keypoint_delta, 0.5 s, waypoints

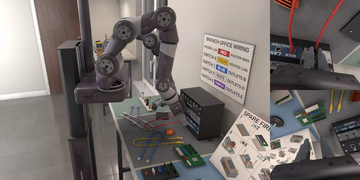R 221 533 913, 49 87 3, -6 0 100, 32. L 268 662 1224, 37 92 10, -25 0 97, 12. Base. Camera 735, -1 38 93, 100 2 0

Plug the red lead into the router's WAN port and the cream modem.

R500500500 L495502500503500488498500511 B500500500
